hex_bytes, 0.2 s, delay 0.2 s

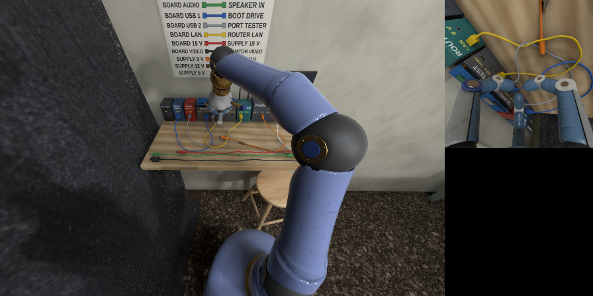R -13 341 553, -6 91 40, -85 16 -49, 17, tips 0 -16 132, 14 8 132, -14 8 133. Base. Head 0 44. Camera 440, 0 69 72, 100 0 0

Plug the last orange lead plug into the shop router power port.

8857AB7DA8168E8B29E12800800800800800800800800800800800800800800
